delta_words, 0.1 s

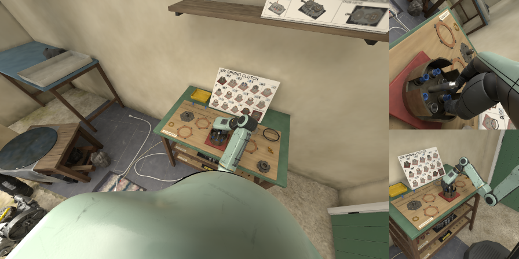R 171 696 493, 17 94 30, -87 0 49, 8, tips 20 37 149, 21 75 150, 8 53 86, -13 48 78. Base. Camera 767, 0 81 59, 100 0 0

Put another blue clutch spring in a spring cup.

R up 14 away 1 close 1t500500500i500500500m500500502r500500501 B500500500
